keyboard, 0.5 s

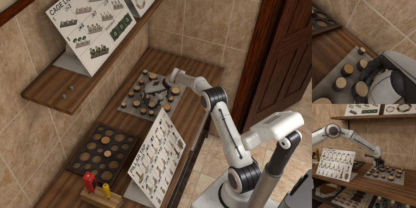R -14 1482 1349, -4 100 1, -95 -4 32, 42, tips 21 33 177, 34 97 178, 9 97 178, -14 57 94, -30 55 84. Base. Camera 1523, 1 74 67, 100 -1 0

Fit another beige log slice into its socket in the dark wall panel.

> a4 r29 s3 x17 thumb 0 7 -2 index -1 -5 0 middle 0 -5 -1 ring 0 0 -6 little 1 1 -5
